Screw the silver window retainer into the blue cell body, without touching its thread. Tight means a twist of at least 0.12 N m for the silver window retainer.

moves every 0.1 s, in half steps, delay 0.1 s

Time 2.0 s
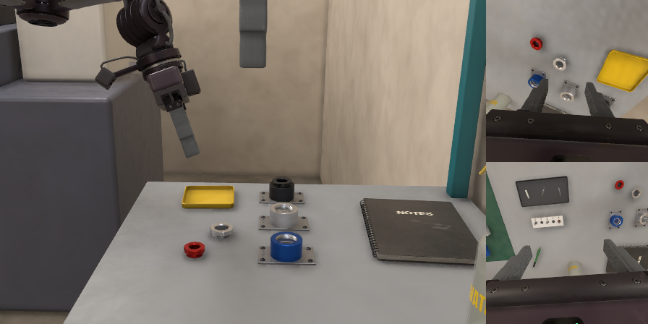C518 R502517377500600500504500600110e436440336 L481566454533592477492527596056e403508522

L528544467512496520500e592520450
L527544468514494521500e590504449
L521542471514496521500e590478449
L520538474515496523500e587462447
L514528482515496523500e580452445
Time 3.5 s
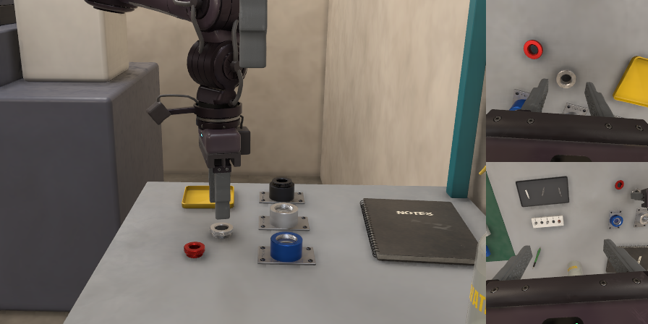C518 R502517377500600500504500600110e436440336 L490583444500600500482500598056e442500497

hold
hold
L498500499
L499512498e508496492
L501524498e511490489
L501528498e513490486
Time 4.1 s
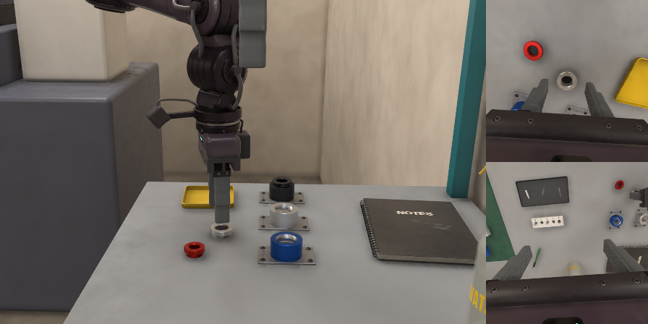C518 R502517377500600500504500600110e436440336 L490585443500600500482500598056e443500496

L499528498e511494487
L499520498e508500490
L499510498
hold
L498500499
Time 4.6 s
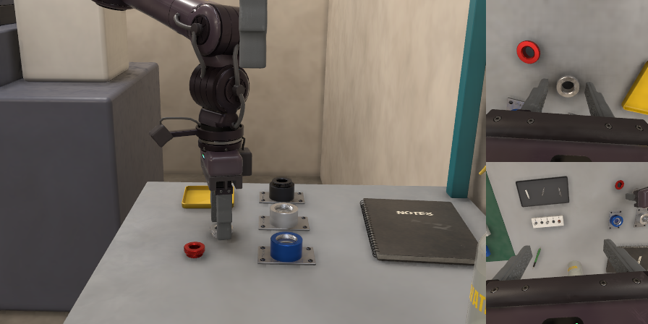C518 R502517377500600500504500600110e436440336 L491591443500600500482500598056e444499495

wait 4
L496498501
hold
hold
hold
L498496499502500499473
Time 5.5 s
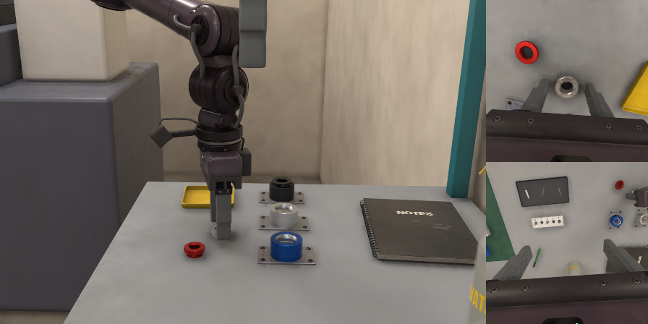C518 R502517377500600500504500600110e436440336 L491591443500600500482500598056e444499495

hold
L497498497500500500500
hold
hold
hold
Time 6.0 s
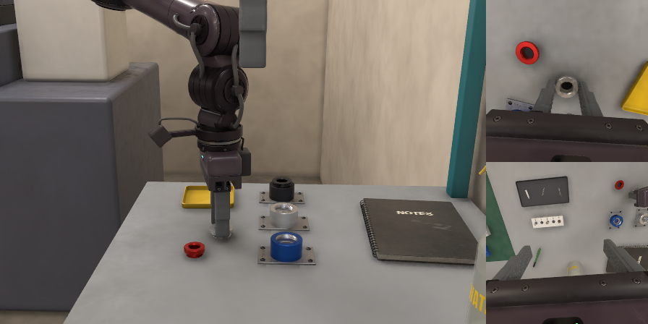C518 R502517377500600500504500600110e436440336 L491591443500600500482500598035e444499495

L499492498
L499482498500498500493
L501466496500496500504e505482497
L506450492500494500500e515458488
L521450480500494500500e524450473
L541462466500494500500e536454451
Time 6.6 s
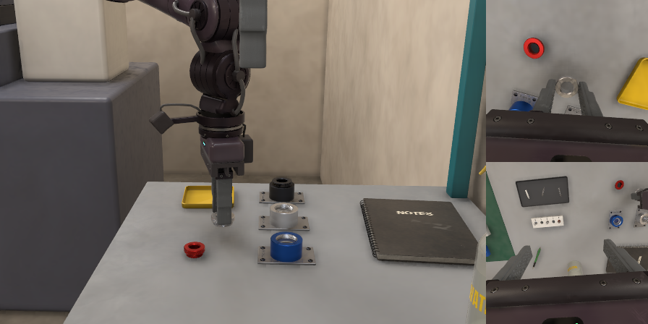C518 R502517377500600500504500600110e436440336 L492584443500600500479500598035e445494495

L553478459e540466433
L558490455502496499500
L554498456502494499500
L549502460499494498500
L541506466499494498500
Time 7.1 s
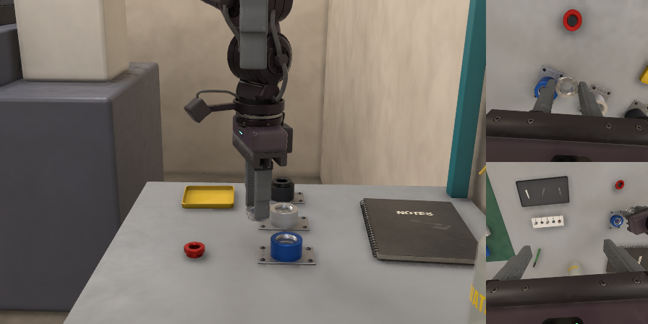C518 R502518377500600500504500600110e436440336 L506579432499600501474499597035e453487478

L530508473499494498500
L520508482499496498500
L508510492500496500500
L501506498
L498502501
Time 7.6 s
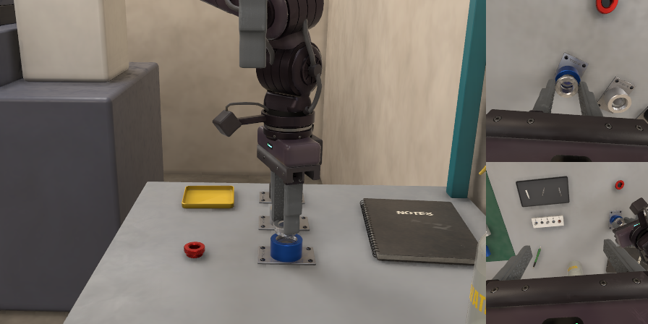C518 R502517377500600500504500600110e436439336 L514582425500600500469500595035e457490467

hold
L496498499
hold
hold
L496500501
L497504503
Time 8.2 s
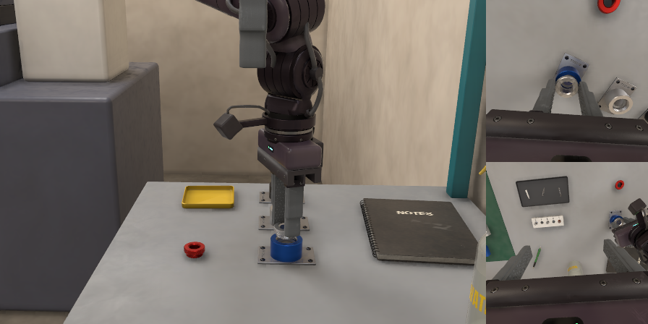C518 R502517377500600500504500600110e436439336 L514582425500600500469500595035e457490466

L497506503
L496504501
L496502499500506500500
L496500499500512500500
L498500499500514500500
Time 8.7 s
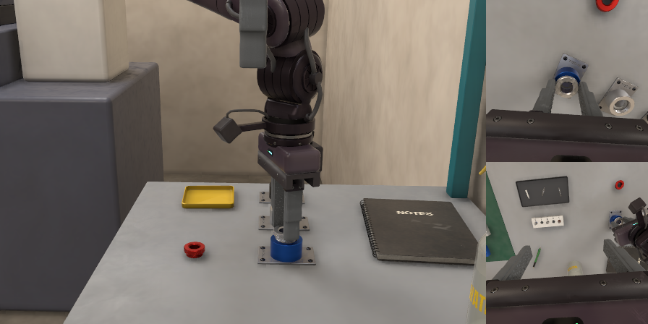C518 R502517377500600500504500600110e436439336 L514584426500600500472500596035e457491467

L498500501500516500500
L498502501499518498500
L496504499499518498500
hold
hold
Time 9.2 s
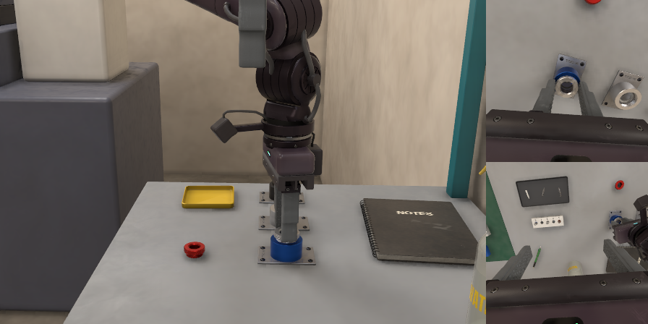C518 R502517377500600500504500600110e436439336 L514584426501600500487500599035e457490467

hold
L496500499501516502500
L496500499501536502500
L496500499500566500500e503486487
L496500499500592500500
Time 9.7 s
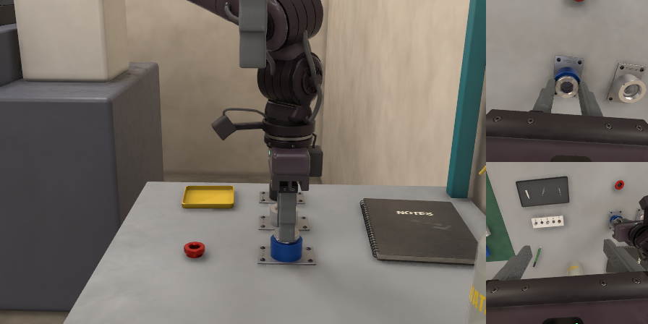C518 R502517377500600500504500600110e436440336 L514584426500600500507500600035e457490466

L496500499500604500500
L498498499500604500500e504478482
L498498499500604500500
L498498499500606500500
L498498499500606500500e502498485
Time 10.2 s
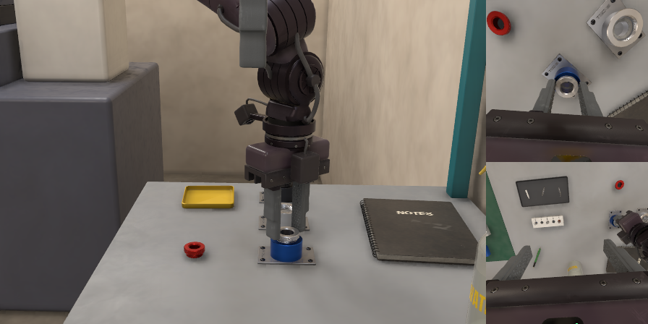C518 R502517377500600500504500600110e436440336 L514584426500600500587500549035e457483464

L498498499500604500500
L498498499500604500500e502504493
L497498497500606500500e503510495
L497498497500604500500e503512495
L497498497500604500500
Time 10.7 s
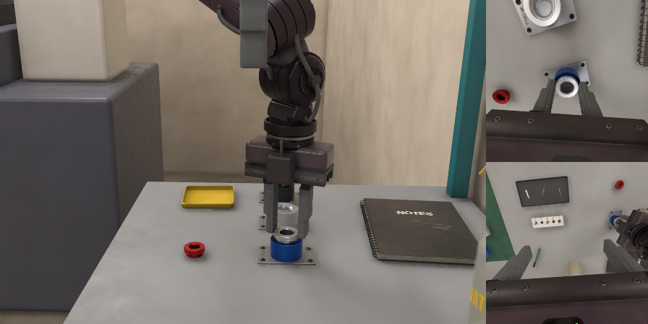C518 R502517377500600500504500600110e436440336 L515585426500600500588500452035e457482463

L497498497498604501500e502506491
L497498497500606500500e502512493
L497498497500606500500e502508493
L497498497498604501500e502502491
L497498497500604500500e503504487
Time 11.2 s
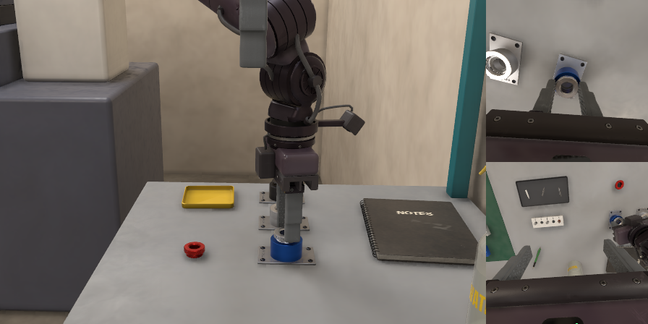C518 R502517377500600500504500600110e436440336 L515585426500600500506500400035e457482463

L495498497500606500500e502508493
L495498497500606500500e502508491
L495498497500604500500e502504491
L495498497500604500500e502504491
L495498497500606500500e502506491
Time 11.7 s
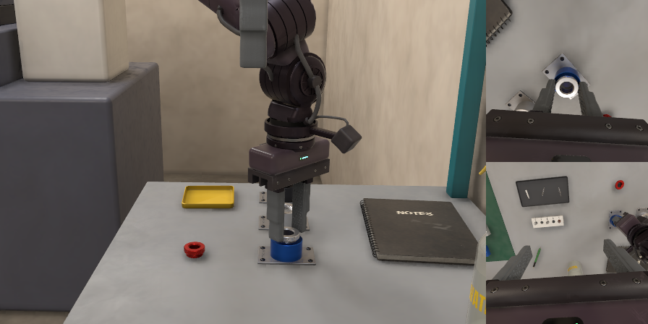C518 R502517377500600500504500600110e436440336 L515585426500600500419500441035e457482462

L495498497500606500500e502504491
L495498497500604500500
L495498497500604500500e502492483
L495498497500600500500
L496498499500576500500
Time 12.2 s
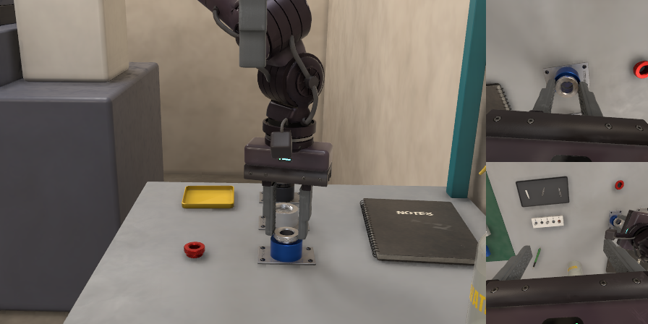C518 R502517377500600500504500600110e436440336 L514585426500600500407500536035e457480461

L496498499500548500510
L496498499500524500500
hold
hold
hold
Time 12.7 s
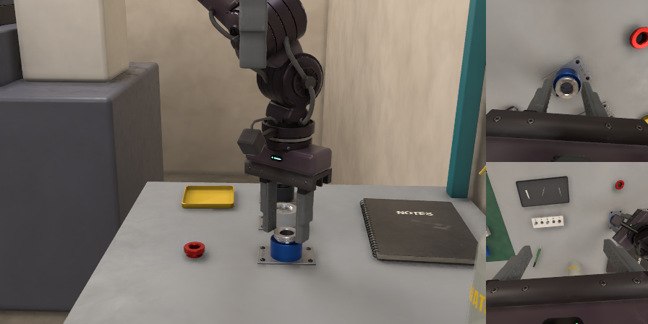C518 R502517377500600500504500600110e436440336 L514585425500600500423500564045e457477460

L498498501
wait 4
L496498501
hold
hold
hold
L498498501500470500500
L498498501500438500500
L496500501500414500500
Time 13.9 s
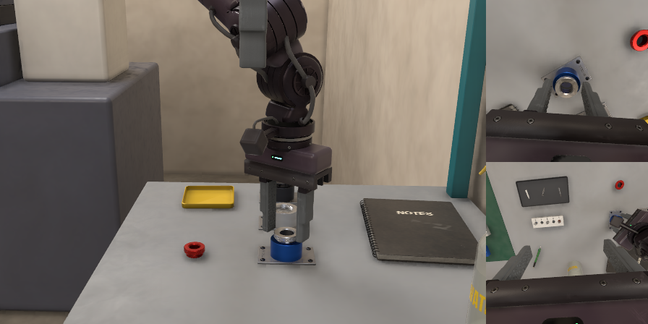C518 R502517377500600500504500600110e436440336 L514584426500600500417500556045e457477461

L496498501500400500500
L498498501500394500500
L498498501500392500500
L498498501500392500500
L496498501500392500500
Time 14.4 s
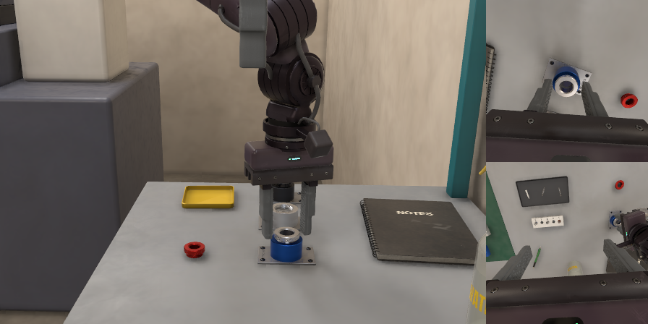C518 R502517377500600500504500600110e436440336 L514585426500600500406500467045e457484464

L496500501500392500500
L498500501500392500500
L498498501500394500500e498514494
L496498499500392500500e500506494
L496496499500392500500e502504493
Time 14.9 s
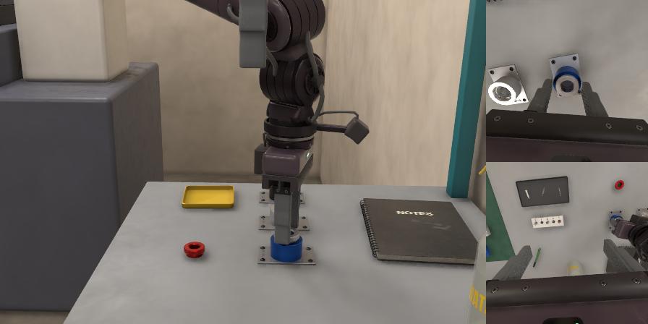C518 R502517377500600500504500600110e436440336 L514585426499600500481500402045e457490466

L496498499500392500500e504500491
L498498499502392499500e503504487
L498498499502392499500e505504486
L496500499500392500500e502502491
L496498499500394500500e502502491
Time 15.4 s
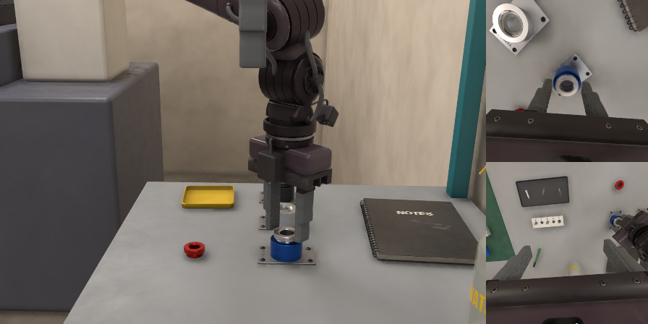C518 R502517377500600500504500600110e436440336 L514585426500600500575500434045e457490466

L496498499500394500500e502506491
L498498499500392500500e501498487
L498498501500390500500
L498498499500392500500e502508491
L496500501500392500500e502500491
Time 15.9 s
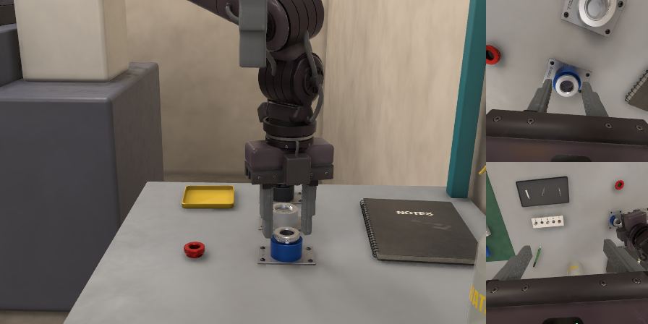C518 R502517377500600500504500600110e436439336 L515584426500600500595500531045e457490466

L498496501500392500500e501498489
L496496501500392500500e502502491
L496500499500394500500e502506491
L496498499500408500500e504504491
L496498499500428500500
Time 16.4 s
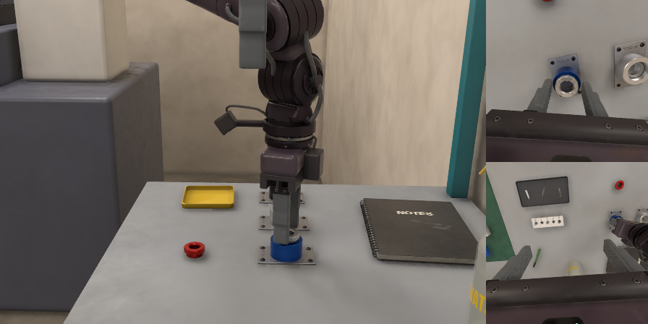C518 R502518377500600500504500600110e436440336 L514585426500600500522500597045e457490466

L496498499500460500500
hold
L498498501500498500500
L498500501500500500484
hold
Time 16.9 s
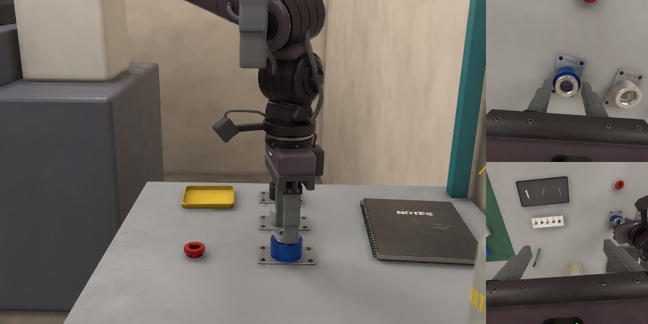C518 R502517377500600500504500600110e436440336 L514585426500600500488500599045e457491466

L496498499
hold
hold
hold
hold
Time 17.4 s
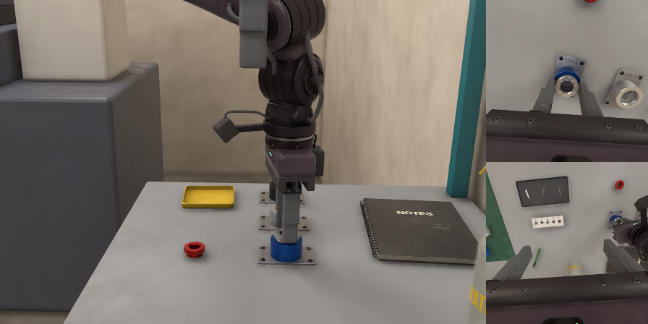C518 R502517377500600500504500600110e436440336 L514585426500600500488500599035e457491466

L496498501500500500493
L496498501500500500504
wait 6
L498498501500530500500
L498498501500562500500
L498498501499584498500
L498498501499600498500e501478487
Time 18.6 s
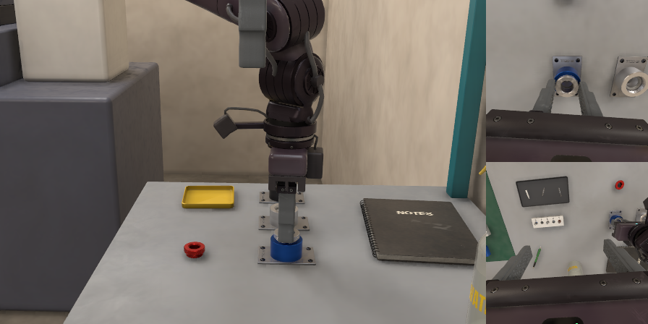C518 R501517377500600500504500600110e436440336 L514585426500600500520500598035e457490466

L498498499500608500500
L498498499502608499500
L498498499500608500500
L496498499500608500500
L496498499499608498500
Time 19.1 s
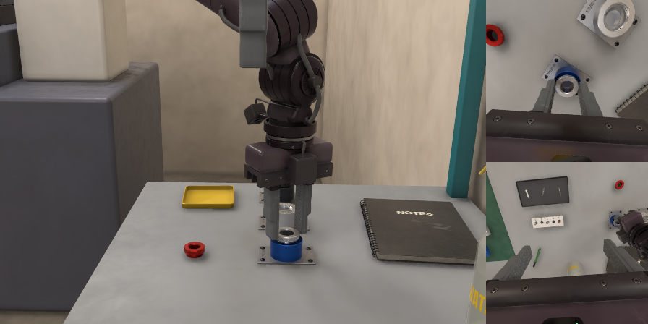C518 R502517377500600500504500600110e436440336 L514585426500600500594500534035e457484464

L496498499500608500500e502498491
R496498499 L496498499500608500500e502508493
L496498499500608500500e502508493
L496498499500608500500e502508493
L496498499500608500500e502506493
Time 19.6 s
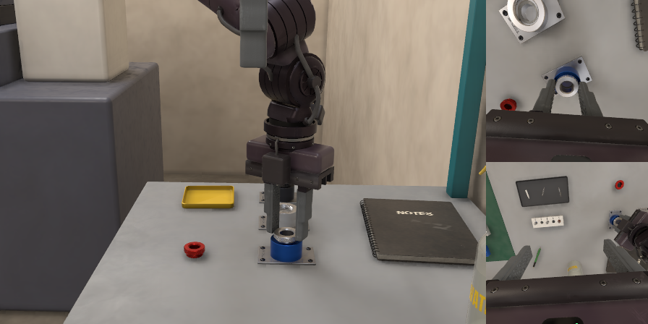C518 R502517377500600500504500600110e436440336 L515585426500600500577500436035e457482463

L496498499500608500500e502504493
L496498499500608500500e502504493
L496498499500608500500e502504491
L496498499500608500500e502508491
L496498499500608500500e502506491
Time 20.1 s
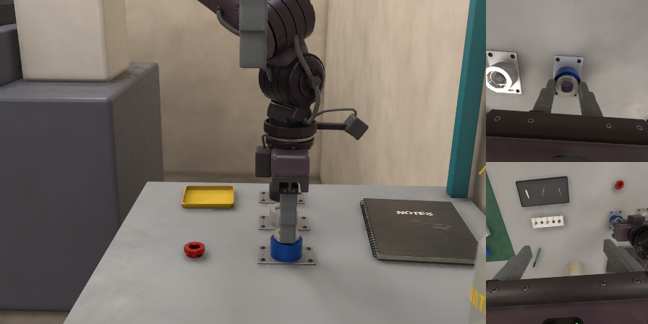C518 R502517377500600500504500600110e436440336 L515585426500600500484500401035e457482463

L494498500500608500500e501502489
L494498502500608500500e501504489
L494498502501608502500e502508493
L496498501500608500500e502506491
L496498501500608500500e502508491
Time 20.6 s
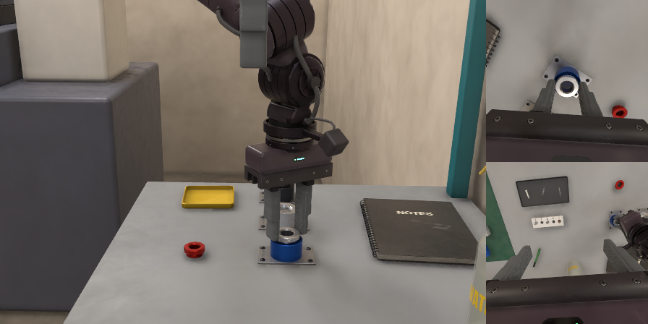C518 R502518377500600500504500600110e436440336 L515585426500600500407500463035e457482463

L496498501500608500500e502508491
L496498501500604500500
L496498501500592500500
L496498501502574499510
L496498501502542499500
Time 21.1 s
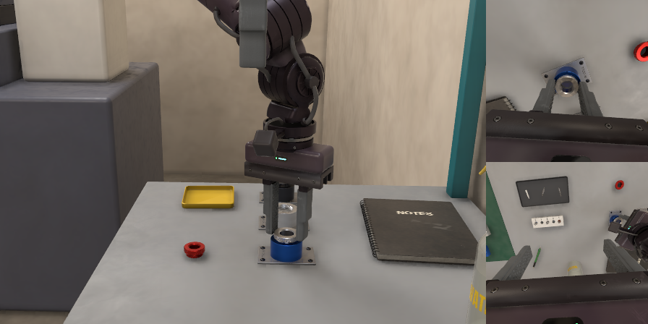C518 R502517377500600500504500600110e436440336 L514585426500600500416500554035e457480462

hold
hold
hold
L498498501500500500500
hold
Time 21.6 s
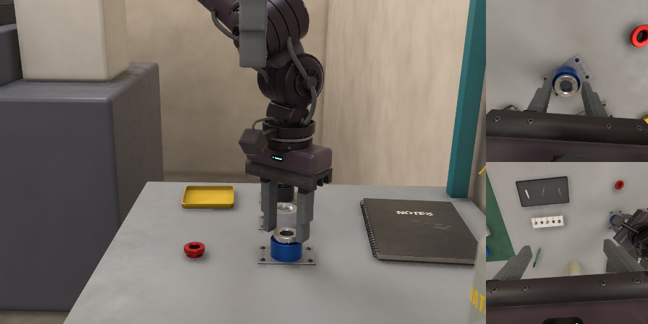C518 R502517377500600500504500600110e436440336 L514585426500600500423500564045e457478461

hold
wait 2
L496498499500470500500
L498498499500438500500
L498498501500414500500
L496500499500400500500
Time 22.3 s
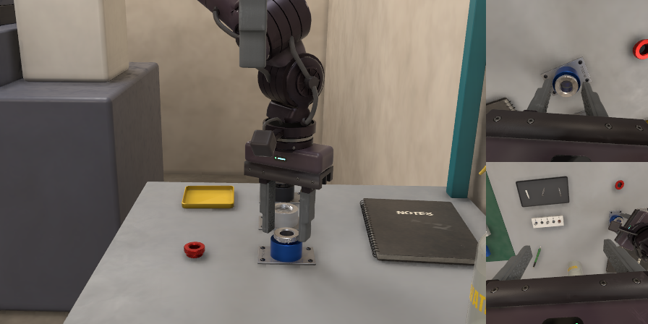C518 R502517377500600500504500600110e436440336 L514585426500600500410500544045e457480462

L496500499500394500500
L496498501500392500500
L496498501500392500500
L498498499500392500500
L498498499500392500500
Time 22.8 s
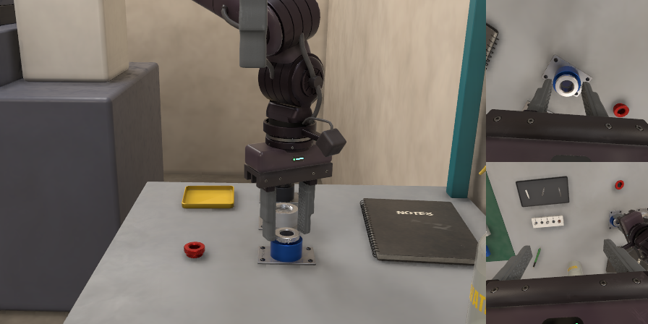C518 R502517377500600500504500600110e436440336 L514585426500600500414500448045e457487465

L496498499502392499500e504514491
L496500499502392499500
L498498499500392500500e501504489
L496498501500392500500e502500491
L498496499500392500500e502504491
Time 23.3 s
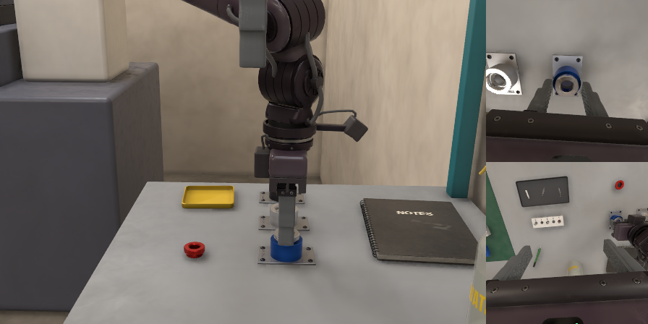C518 R502517377500600500504500600110e436440336 L514585426500600500502500400045e457491466

L498498499500392500500e503504489
L498498501500392500500e499496490
L496498499500392500500
L496498499500392500500e502508493
L496500501500392500500e504500491
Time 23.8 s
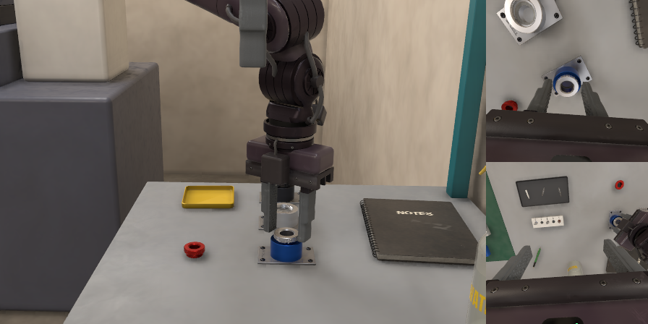C518 R502517377500600500504500600110e436440336 L515585426500600499587500451045e457491466

L498498499500392500500e503500489
L496498499500392500500e504504491
L496498499500392500500e504504491
L498498501500392500500e505502488
L498498501500392500500e503502489
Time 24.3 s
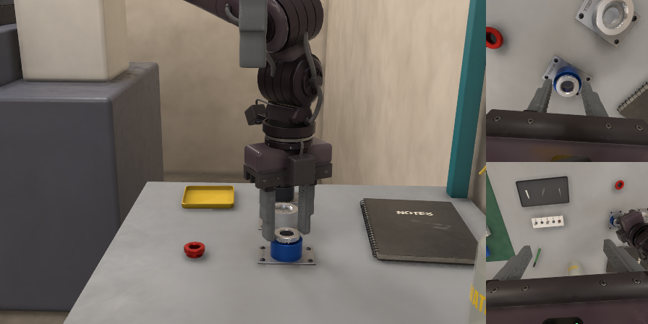C518 R502517377500600500504500600110e436440336 L514585426500600500587500550045e457490466

L496498499500394500500e504504491
L496498499500396500500
L498498499500408500500e499506490
L496498501500426500500
L496498499500458500500e505498488
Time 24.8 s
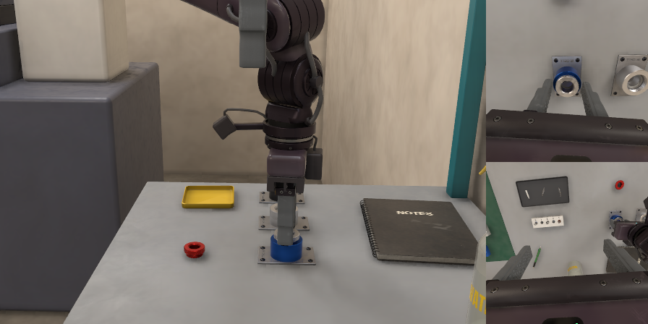C518 R502517377500600500504500600110e436440336 L515585426500600500507500600045e457491466

hold
hold
L498498499500500500484
hold
hold
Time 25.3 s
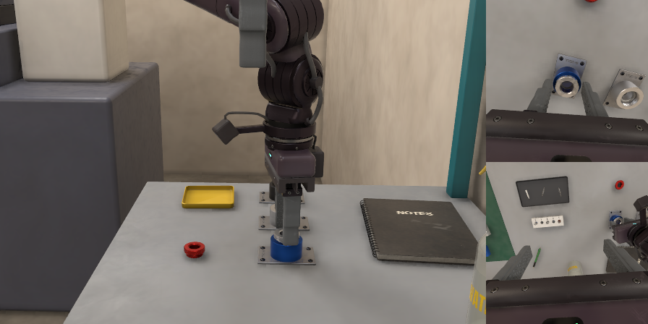C518 R502517377500600500504500600110e436440336 L514585426500600500488500599045e457490466

L496498501
hold
hold
hold
L496498499500500500493
L496498499500500500504
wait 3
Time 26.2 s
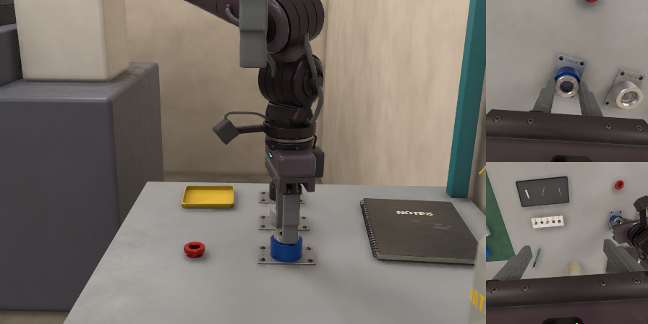C518 R502517377500600500504500600110e436440336 L514585426500600500488500599035e457490466

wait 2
L496498499500530500500
L496498499500564500500
L496498499500586500500
L496498499500600500500
L496498499500606500500e504476482
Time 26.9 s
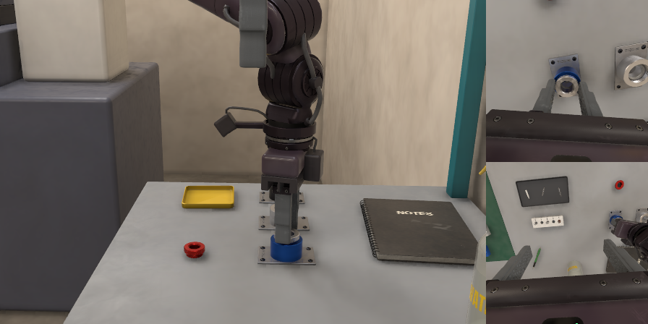C518 R502517377500600500504500600110e436440336 L514585426500600500538500592035e457488466

L496498499500608500500
L496498499500608500500
L496498499500608500500e502492485
L496498499500608500500e502502491
L496498499500608500500e502506493
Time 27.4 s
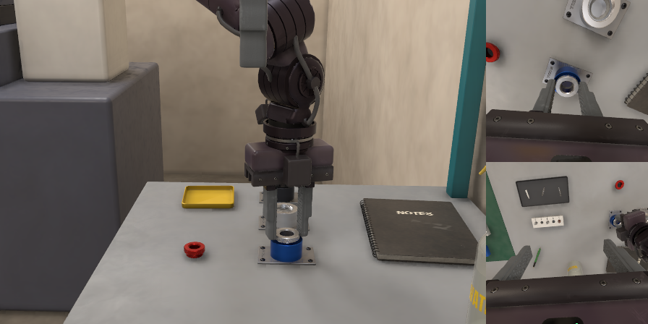C518 R502517377500600500504500600110e436440336 L514585426500600500599500514035e457482463

L496498499500608500500e502502491
L496498499500608500500e503500487
L496498499500608500500e502508493
L496498499500608500500e502512493
L496498499500608500500e502510493
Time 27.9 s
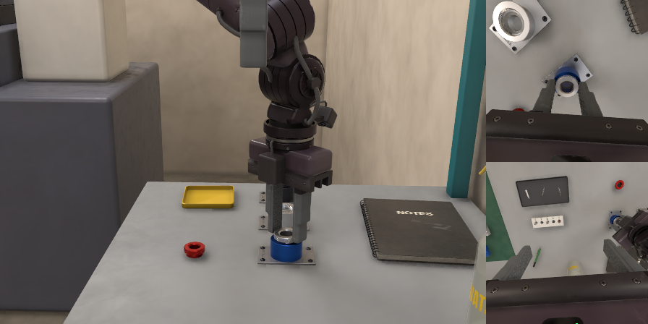C518 R502518377500600500504500600110e436440336 L515585426500600500562500422035e457482463

L496498499500608500500e502504493
L496498499500608500500e502504493
L496498499500608500500e502504493
L496498499500608500500e502504493
L496498499500608500500e502510491
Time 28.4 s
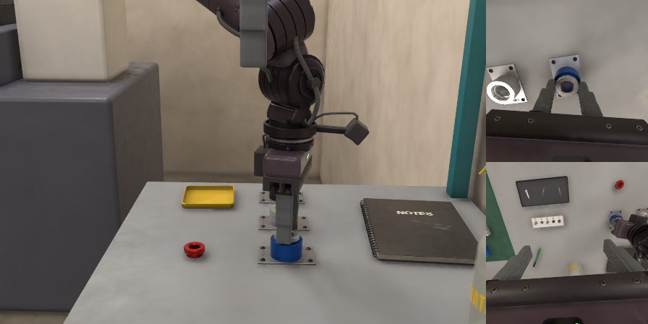C518 R502517377500600500504500600110e436440336 L515585426500600500464500407035e457482463

L496498499500608500500
L496498499500608500500e502504491
L496498499500608500500e502510491
L496498499500606500500e502510493
L496498499500606500500
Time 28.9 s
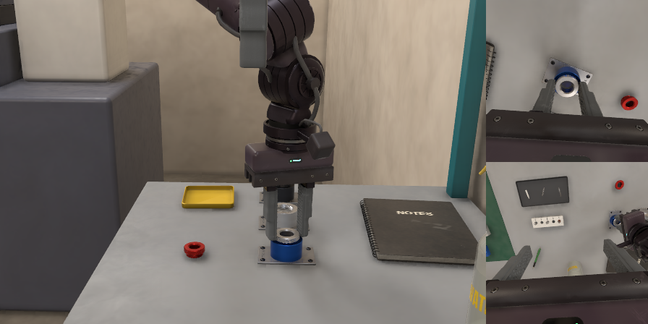C518 R502517377500600500504500600110e436440336 L515585426500600500401500484035e457482463

L496498499500606500500
L496498499500592500500
L496498499502572499510
L496498501500542500500
hold
